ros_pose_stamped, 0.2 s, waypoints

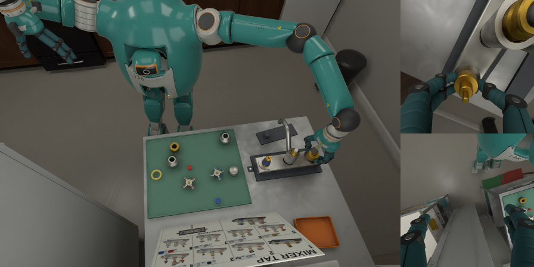R 289 -247 389, 0 0 -100, 0 100 0, 126, tips 0 -75 146, 12 74 147, -12 74 147. L 368 683 72, 0 0 -100, -75 -66 0, 30, tips 0 23 145, 12 -24 146, -12 -24 146. Base. Camera 795 306 877, -50 -7 -86, -13 99 -1
right_pose: {position: {x: 0.2889, y: -0.2467, z: 0.3889}, orientation: {x: 0.000, y: -1.000, z: -0.001, w: 0.000}}
right_gripper: {position: 0.1261}
right_thumb: {thumb_x: 0.0000, thumb_y: -0.0749, thumb_z: 0.1456}
right_index: {index_x: 0.0115, index_y: 0.0736, index_z: 0.1467}
right_middle: {middle_x: -0.0115, middle_y: 0.0737, middle_z: 0.1467}
left_pose: {position: {x: 0.3680, y: 0.6834, z: 0.0724}, orientation: {x: -0.911, y: 0.412, z: 0.000, w: 0.001}}
left_gripper: {position: 0.0300}
left_thumb: {thumb_x: 0.0000, thumb_y: 0.0233, thumb_z: 0.1449}
left_index: {index_x: 0.0115, index_y: -0.0237, index_z: 0.1461}
left_middle: {middle_x: -0.0115, middle_y: -0.0238, middle_z: 0.1464}
base: {forward: 0.0000, left: 0.0000, turn_left: 0.000}

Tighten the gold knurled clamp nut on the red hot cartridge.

right_pose: {position: {x: 0.2888, y: -0.2469, z: 0.3888}, orientation: {x: 0.000, y: -1.000, z: -0.001, w: 0.000}}
left_pose: {position: {x: 0.3690, y: 0.6837, z: 0.0734}, orientation: {x: -0.911, y: 0.413, z: 0.000, w: 0.001}}
left_gripper: {position: 0.0151}
left_thumb: {thumb_x: 0.0000, thumb_y: 0.0073, thumb_z: 0.1384}
left_index: {index_x: 0.0115, index_y: -0.0117, index_z: 0.1421}
left_middle: {middle_x: -0.0115, middle_y: -0.0103, middle_z: 0.1419}
base: {forward: 0.0002, left: 0.0000, turn_left: 0.000}
